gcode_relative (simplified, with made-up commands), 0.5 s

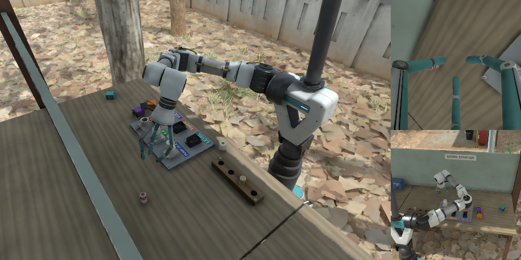R 654 -210 114, 45 5 -89, -89 -3 -45, 46, tips 0 -29 200, 25 15 200, -25 15 199. Base. Camera 897 378 775, -46 -60 -65, -80 60 1

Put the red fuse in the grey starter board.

G91 G1 X38.3 Y52.4 Z-10.0 A-21.0 B-5.6 C32.1 S46.0
